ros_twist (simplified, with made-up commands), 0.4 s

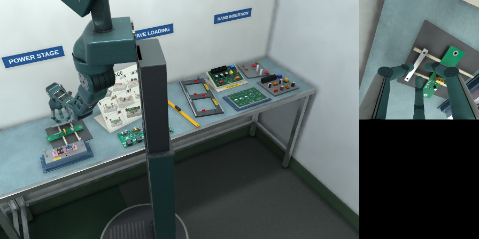R 364 -473 61, 0 0 -100, -29 96 0, 28, tips 0 -23 153, 19 11 152, -19 11 152. Base. Camera -27 1003 1145, -15 -77 -62, -98 19 -1

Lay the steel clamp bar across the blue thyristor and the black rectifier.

twist: {linear: {x: -0.001, y: -0.001, z: -0.022}, angular: {x: 0.00, y: 0.00, z: 0.00}}
gripper: {position: 0.028}
thumb: {thumb_x: 0.000, thumb_y: 0.000, thumb_z: 0.000}
index: {index_x: 0.000, index_y: 0.000, index_z: 0.000}
middle: {middle_x: 0.000, middle_y: 0.000, middle_z: 0.000}
cmd_vel: {linear: {x: 0.000, y: 0.000}, angular: {z: 0.000}}
